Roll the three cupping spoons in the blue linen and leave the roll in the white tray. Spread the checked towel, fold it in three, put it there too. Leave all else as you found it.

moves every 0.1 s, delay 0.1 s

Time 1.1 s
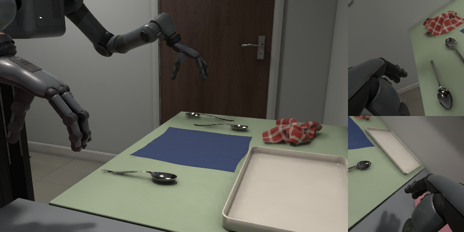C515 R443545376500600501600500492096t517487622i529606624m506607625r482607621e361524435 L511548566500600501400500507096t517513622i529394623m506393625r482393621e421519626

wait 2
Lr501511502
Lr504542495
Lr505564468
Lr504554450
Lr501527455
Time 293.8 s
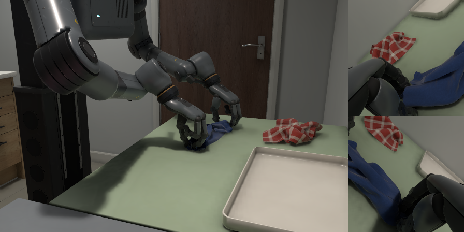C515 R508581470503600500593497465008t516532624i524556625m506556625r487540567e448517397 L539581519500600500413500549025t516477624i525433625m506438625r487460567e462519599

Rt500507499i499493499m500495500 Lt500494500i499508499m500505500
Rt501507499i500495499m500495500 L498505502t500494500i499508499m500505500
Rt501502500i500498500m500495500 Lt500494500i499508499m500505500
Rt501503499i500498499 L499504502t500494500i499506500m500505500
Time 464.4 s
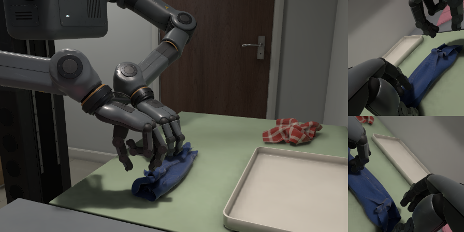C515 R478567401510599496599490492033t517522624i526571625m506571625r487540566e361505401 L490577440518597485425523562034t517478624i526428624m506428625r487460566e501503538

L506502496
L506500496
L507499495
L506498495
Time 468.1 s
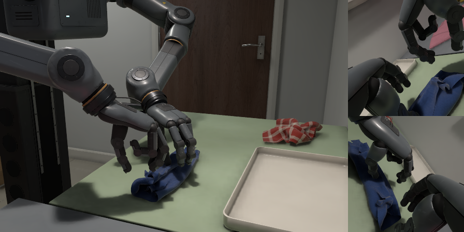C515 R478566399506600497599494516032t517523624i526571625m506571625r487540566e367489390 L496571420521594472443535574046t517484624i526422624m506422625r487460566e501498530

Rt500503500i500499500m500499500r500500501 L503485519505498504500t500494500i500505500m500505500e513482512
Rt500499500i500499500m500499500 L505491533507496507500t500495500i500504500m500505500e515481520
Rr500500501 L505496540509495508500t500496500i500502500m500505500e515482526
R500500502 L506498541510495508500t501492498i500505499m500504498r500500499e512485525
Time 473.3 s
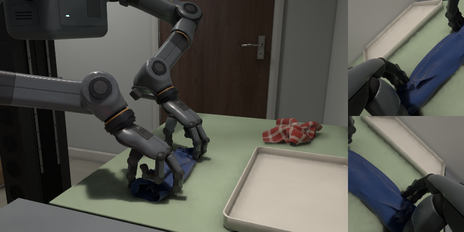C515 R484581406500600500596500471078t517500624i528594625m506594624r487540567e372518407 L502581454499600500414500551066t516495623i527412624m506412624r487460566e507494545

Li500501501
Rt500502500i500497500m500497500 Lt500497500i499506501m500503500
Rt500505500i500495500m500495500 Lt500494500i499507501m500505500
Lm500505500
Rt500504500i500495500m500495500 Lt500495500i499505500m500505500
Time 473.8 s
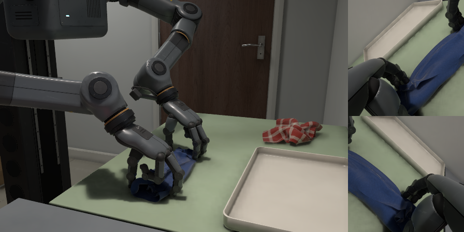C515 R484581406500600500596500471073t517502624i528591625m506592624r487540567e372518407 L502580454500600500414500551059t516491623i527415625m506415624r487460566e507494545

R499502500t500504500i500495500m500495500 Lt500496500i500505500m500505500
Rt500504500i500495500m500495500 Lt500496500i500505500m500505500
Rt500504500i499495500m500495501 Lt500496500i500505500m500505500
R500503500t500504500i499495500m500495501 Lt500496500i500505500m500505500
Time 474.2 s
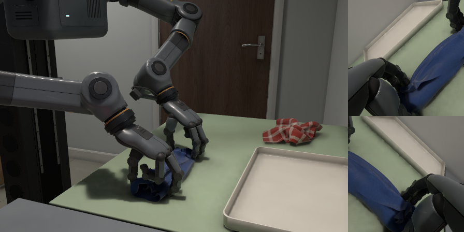C515 R484581406500600500596500471066t517506624i527587625m506588624r487540567e372518407 L502580454500600500414500551051t517487623i527418625m506420625r487460566e507494545

Rt500504500i499495500m500495500 Lt500496500i500505500m500505500
Rt500504500i500495500m500495500 Lt500496500i500505500m500505500
Rt500505500i500495500m500495500 Lt500496500i500505500m500505500
Rm500495500 Lt500496500i500505500m500505500
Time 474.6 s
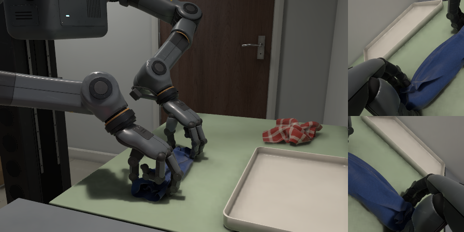C515 R484581406500600500596500471058t516509624i527582625m506583624r487540567e372518407 L502580454500600500414500551042t517482623i526422625m506426625r487460566e507494545

Rt500505500i500495500m500495500 L500503501t500496500i500505500m500505500
Ri500495500m500495500 Lt500496500i500505500m500505500
Rt500505500m500495500 Lt500496500i500505500m500505500
Ri500495500m500495500 Lt500496500m500505500
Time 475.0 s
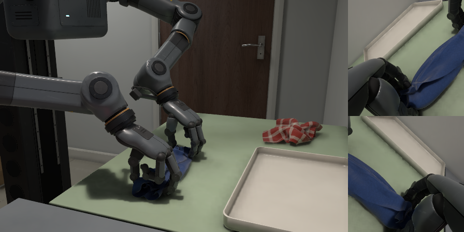C515 R484581406500600500596500471050t516512624i526579625m506578624r487540567e372518407 L502580454500600500414500551033t517478624i526426625m506432625r487460566e507494545

Rt501505500i500495500m500495500 Lt500496500i500505500m500505500
Ri500495500m500495500 L500504500t500495500i500505500m500505500
Rt500505500i500495500m500495500 Lm500506500
Rt500505500i499495500m500495500 L499503501t500495500i500505500m500506500
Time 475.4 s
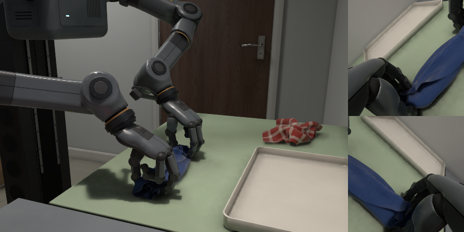C515 R484581406500600501596500471041t517516624i526575625m506571624r487540567e372518407 L502580454500600499414500551023t516474624i526431625m506438625r487460566e507495545

Rt500505500i499494500m500495500 Lt501495500i500505500m500506500
Rt500505500i499494500m500495500 Lt501495500i500505500m500506500
Rt500505500i499494500m500495500 Lt501494500i500505500m500506500
Rt500505500i499493500m500495500 Lt500494500i500505500m500507499
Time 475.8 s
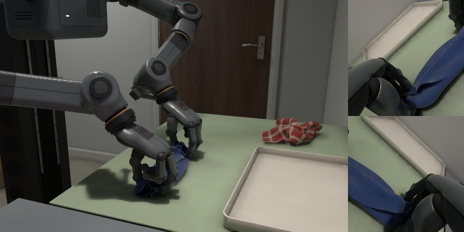C515 R484581406500600501596500471033t516519624i526571625m506566624r487540567e372518407 L502580454500600500414500551015t517470624i525434625m506444625r487460566e507495545

Rt500506500i499493499m500495500 Lt500494500i499505500m500507499
Rt501506500i499492499m500495500 Lt500493499i499506500m500507499
Rt501506500i499492499m500495500 Li500501499
Rt501506500m500495500 Lt501488497i500506498m500506497r500500499
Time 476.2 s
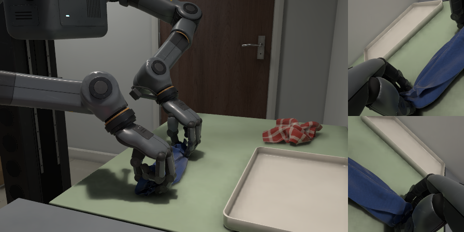C515 R484581406500600501596500471022t516524624i525565625m506560625r487540567e372518407 L502580454500600500414500551007t516467625i525438625m506449626r487460566e507494545

Rt500507500i500495500m500495500
R500503499t500508499i500495500m500495500 L501503500r500500498
Rt500509499i500495500m500495500
Rt501509499i499494500m500495500
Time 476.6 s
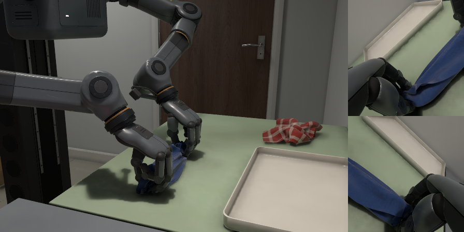C515 R484581406499600501596501471011t516528624i525558625m506553625r487540567e372518406 L502580454499600500414500551004t517465624i525440624m506450625r487460565e507494545

Ri499494500m500494500 Lr500500499
Rt501507500i499493500
Rt501503499i499492498
Rt502518495i499489496m500492496r500500498
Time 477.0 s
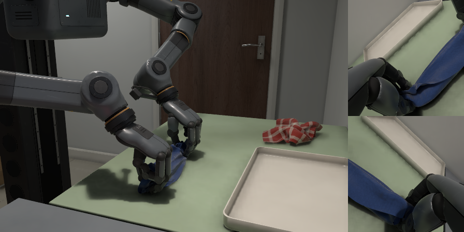C515 R484581406500600501596501471004t516532625i524555626m506549626r487540567e372518406 L502580454499600500414499551004t517465624i525440624m506450625r487460564e507494545

R499504500t504532487i499483493m500485491r500500497 L500504500
Rt506544479i498480490m500480487
Rr500500497 L500503500
Rm500481487r500500497
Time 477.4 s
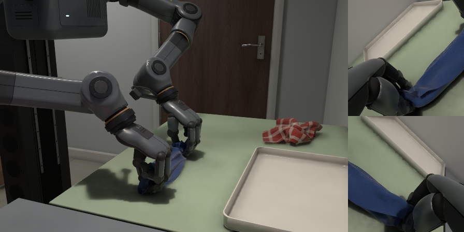C515 R484581406499600500596501471001t516532625i524549624m506548625r487540565e372518406 L502580454499600500414500551003t517465624i525440624m506450625r487460564e507494545

Ri498479490r500500497
Rr500500497
Rr500500497
Rt506542479
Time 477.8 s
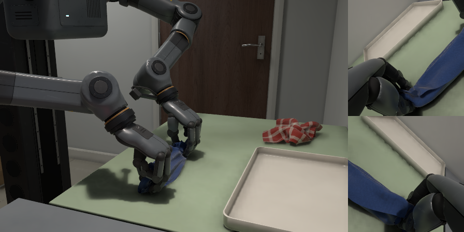C515 R484581406499600500596501471001t516533624i524551625m506549625r487540561e372518406 L502580454499600500414500551003t517465624i525440624m506450625r487460564e507494545

Rr500501497
hold
hold
Rr500501499
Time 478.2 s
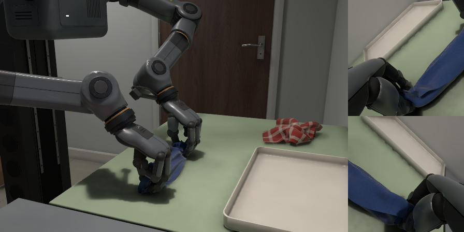C515 R484581406499600500596501471000t516533624i524551625m506549625r487542557e372518407 L502580454499600500414500551003t517465624i525440624m506450625r487460564e507494545

hold
Rr500501499
Rr500501499
hold
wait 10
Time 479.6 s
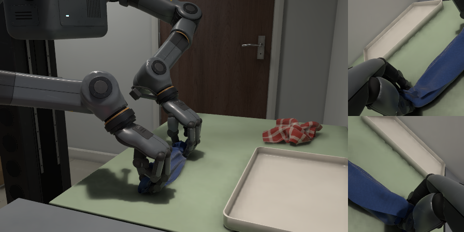C515 R484581406499600500596501471000t516533624i524551625m506549625r486543556e372518407 L502580454499600500414500551003t517465624i525440624m506450625r487460564e507494545

hold
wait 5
R500497499 L502496500501500501500
R500490499501500502500 L503489500501499502500
R501483499501499502500 L503484499501499502500
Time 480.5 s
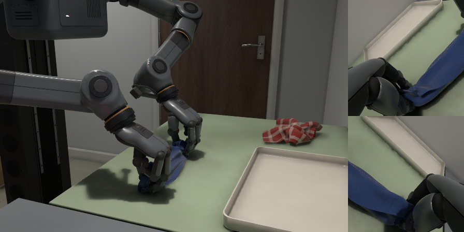C515 R484579406498600501596502471000t516533624i524551625m506549626r486543556e372517405 L503578454498600501414498551001t517463624i524442624m506450625r487460564e508493546

R501480499501499502500 L503483499501500502500t501491497m500505497
R500481499500500502500 L502483499501500502500t501490497i500503500m500506497
R500484500500500502500 L503484499501500502500t501489496i500503499r500499499
R500491500 L501491500t501488496i500504499m500507497
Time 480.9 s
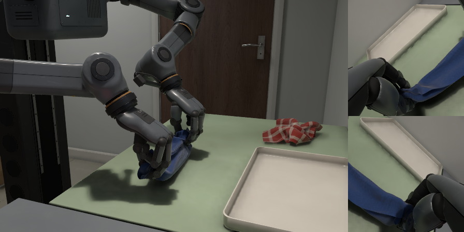C515 R484572405495600502596505471000t516533624i524551625m506549626r486543556e373514403 L503572454495600502414495551000t517463624i524442624m506450625r487460564e509490547

L501497500t501487495m500508496
R500499500 Lt501486496i500504499r500500499e501497498
Lt501485495i500505498m500509495
Lr500500499
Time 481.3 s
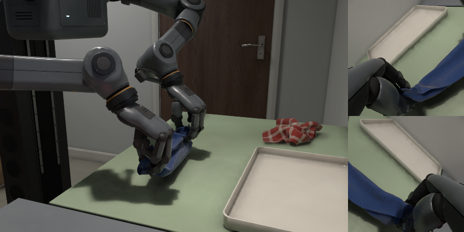C515 R484571405495600502596506472000t516533624i524551625m506549626r486543556e373513402 L504570454495600502414494551000t517462624i524443624m506450625r487459563e510488547

R500500500 Lt501483494i500506498m500510495r500500499
Lt501482493m500511494
Lt502481493i500506498r500500499
Lt502480492i499507497m500512493
R501496500 L501496500r500500499
R504488499501502501500 L505488499500502501500t502478491i499507497m500513493
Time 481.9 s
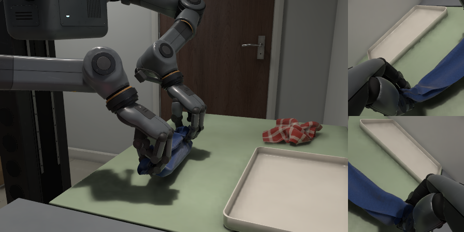C515 R484571405495600502596506472000t516533624i524551625m506549626r486543556e373513402 L504570454495600502414494551000t517462624i524444624m506450626r487459561e510488547

R507482499501502502500 L508482499501504502500i499507497
R508481500501502503500 L509481499501504502500t502477490i499508497m500514492
R506484499 L507484499500502502500t502476490r500499499
R503491499500501501500 L503492499500501501500t503475489i499509497m500515492
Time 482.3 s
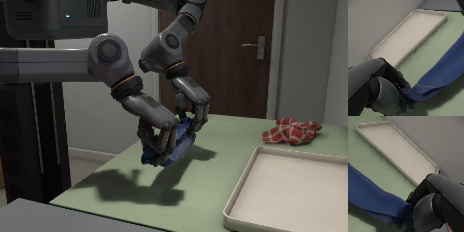C515 R486564405492600503595508469000t516533624i524551625m506549626r486543556e377513400 L507564453493600504416492554000t517461624i524445623m506450626r487459561e511484548

R500498500 Lt503474488i499509496m500516491
Lt503473488i499510496r500500499
Lt503472487m500517490
Lt503471487i499511496
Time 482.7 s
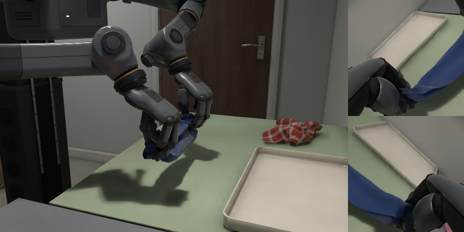C515 R487562405491600503594509468000t516533624i524551625m506549626r486543556e378512399 L507562453492600504417491555000t518461624i524445623m506450626r487458559e512482549

Lt503470485i499511495r500500499
Lt504469485i499512495m500518489 B502500500
Lt504468484 B511500500
Li499513494m500519488 B526500500
Lt504467483r500499499 B540500501
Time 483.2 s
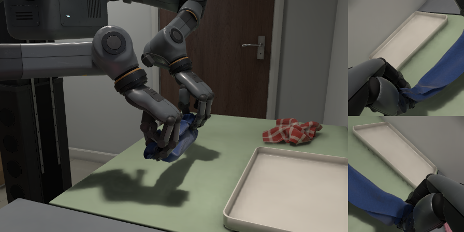C515 R489562404492600503594509468000t516533624i524551625m506549626r486543556e383512397 L509561452492600503417492555000t518461624i524445624m506450626r487458558e517482547

Lt504466482i499514494m500520488 B547500501
L504502499t504465481m500520487 B545500501
Lt505464481i499515493m500521487 B536500500
Lt505464480r500500499 B520500500
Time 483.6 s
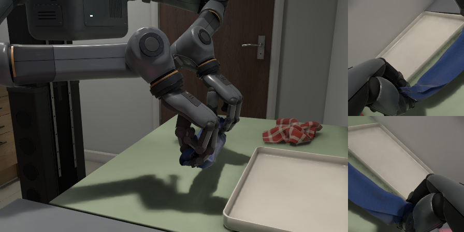C515 R509563396491600504594510469000t516533624i524551625m506549626r486543556e401512390 L529563444491600504417490555000t518461623i524445624m506450626r486457557e534482540

Lt505463480
Li499516493
R496497502500500499500
hold
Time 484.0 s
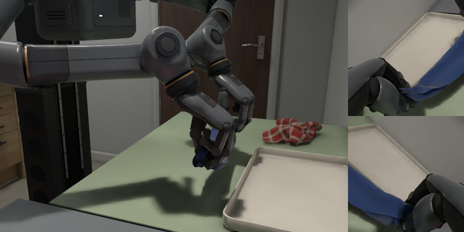C515 R510562396492600503595509469000t516533624i524551625m506549626r486543556e402512389 L530561444492600504417491555000t518460623i524445624m506450626r486457557e535482540

Lm500521486
R502501499
hold
hold
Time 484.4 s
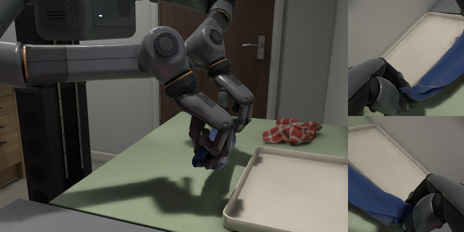C515 R511562395492600504594509469000t516533624i524551625m506549626r486543556e402512389 L531562443491600504417491555000t518460623i524445624m506450626r486457557e535482540

hold
hold
hold
hold
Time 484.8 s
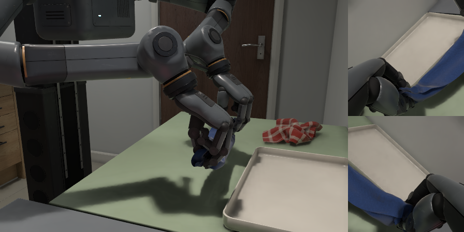C515 R511562395492600503595509469000t516533624i524551625m506549626r486543556e402512389 L531562443492600504417491555000t518460623i524445624m506450626r486457557e535482540

R508498498500500501500 L508499497500500501500
R518498494 L518499494500501501500
R527499491501501502500 L527499491501502502500
R532499490501501503500 L532499490501502503500
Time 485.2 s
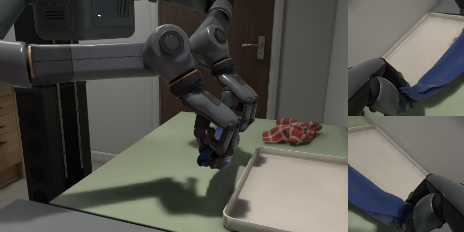C515 R516562393491599504594510468000t516533624i524551625m506549626r486543556e410514388 L536562442491599504418490556000t518460623i524445624m506450626r486457556e536481538

R533497489501501503500 L533498489e501493491
R531498490501501502500 L531498489500501502500e500494490
R527503491501501502500 L527503491501502502500e499498487
R521510493 L521510493501501502500
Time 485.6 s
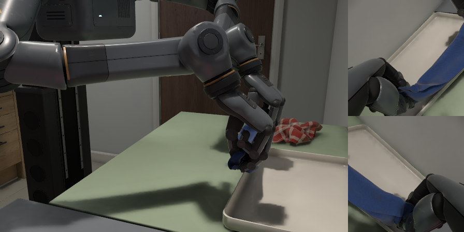C515 R530562389486599506593515467000t516533624i524551625m506549626r486543556e425514388 L550561437486599506419486557000t518460623i524445624m506450626r486457556e535479534

R512516496500500501500 L512517496500500502500
R505518498500500501500 L505519498
R501518500 L501518500500500500500
R500515500 L499516500
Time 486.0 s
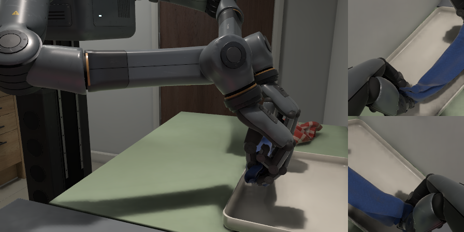C515 R535569387484598507593517467000t516533624i524551625m506549626r486543556e429516390 L555569435484598507420483558000t518460623i524445624m506450626r486457556e534484530

R500514501500500500500 L500514500
R500513501 L500513500
R501511500 L500511500
R500510500 L500510500
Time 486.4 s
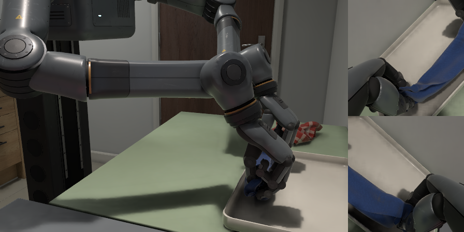C515 R535575387484598507593518467001t516533624i524551625m506549626r486543556e430517391 L555575435484598507420483558000t518460623i524445624m506450626r486457556e532488529

L500507500
R500502500
hold
hold
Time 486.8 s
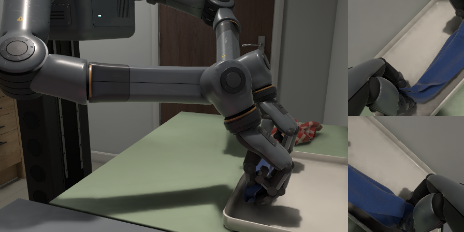C515 R535577387484598507593517467001t516533624i524551625m506549626r486543556e430518392 L555577435484599507420483558000t518460623i524446624m506450626r486457556e532489529

hold
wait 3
Lt505464480m500521487
Rt504531487i499489495m500490492r500499503 Lt503475488i499508496m500511492r500501502
Rt502507497i501509501m500509498r500497506 Lt500499497i501493500m500491498r500501505
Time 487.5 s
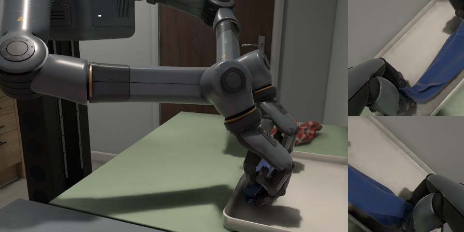C515 R535577387484598507593517467001t516533624i524551625m506549626r486543556e430518392 L555577435484599507420483558000t518460623i524446624m506450626r486457557e532489529

Rt501489499i502520500m500519500r500499507 Lt499517500i502483501m500479499r500503508
Rt501485500i502519500m500523500r500500507 Lt499521500i502481501m500478499r500502507
Rt500481501i502519499m500519500r500500506 Lt499521502i501485501m500482500r500501505
Rt500492500i501508499m500508499 Lt500509501i501495500m500493500r500500503
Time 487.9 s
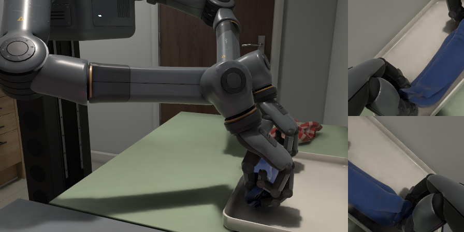C515 R535577387484598507593517467028t517525624i526569625m506569625r487541564e430518392 L555577435484599507420483558029t517475623i526429624m506430624r487460564e532489529

Ri500502499m500501500 Lm500499500
Rt500501500
Lt500499500
hold
hold
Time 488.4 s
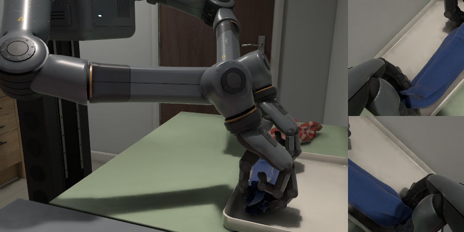C515 R535577387484598507593517467037t517520624i526574624m506573625r487540567e430518392 L555577435484599507420483558036t517480624i526427624m506427624r487460567e532489529

hold
R499499500 L500499501
R499498499 L500497501
R499494497 L501494502e503492501
R499490497 L501491503e504490502
R499488497 L501488504e504492506
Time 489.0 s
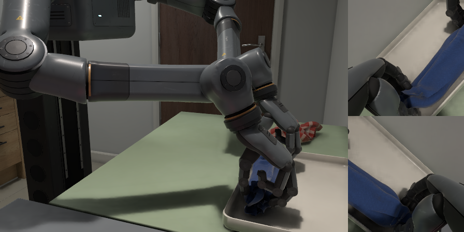C515 R535575386484598507593517467037t517520624i526574624m506573625r487540567e429517391 L555575436484599507420483558036t517480624i526427624m506427624r487460567e533486530

R498486497 L501485504
R498480497 L501480503
R499475498 L501475502
R500475499 L500475501
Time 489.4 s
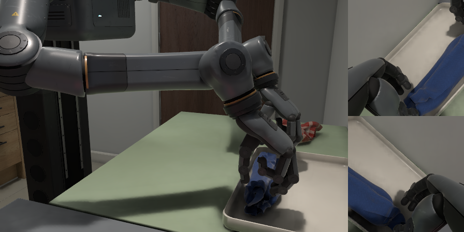C515 R534566385484599507593517467037t517520624i526574624m506573625r487540567e428515389 L556566437484599506420483558036t517480624i526427624m506427624r487460567e535482533

R500479500 L500479501
R500488500 L500489501
R500496500
R500500500
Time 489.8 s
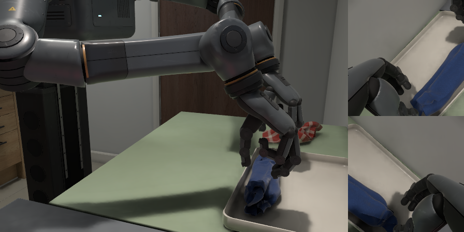C515 R534561385484598507593517467037t517520624i526574624m506573625r487540567e429513387 L556561437484599507420483558036t517480624i526427624m506427624r487460567e536479534

L500500499
hold
hold
Le499504501
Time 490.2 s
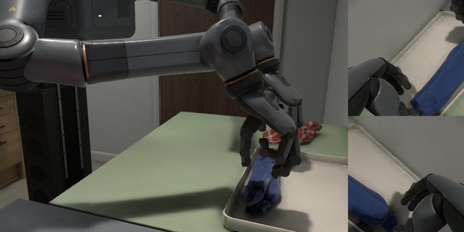C515 R534561385484598507593517467037t517520624i526574624m506573625r487540567e429513387 L556561437484599507420483558036t517480624i526427624m506427624r487460567e536479534

Le496519505
L500500500e493529508
Le491532507
Le489532505
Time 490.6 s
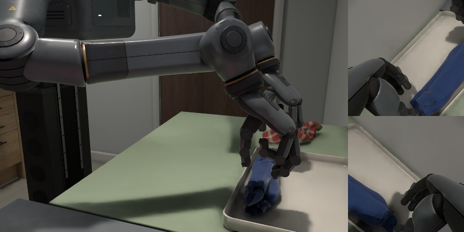C515 R534561385484598507593517467037t517520624i526574624m506573625r487540567e429513387 L556561437484598507420483558036t517480624i526427624m506427624r487460567e534486536

Le486533503
Le485531501
L500500500e490520500
Le496508500
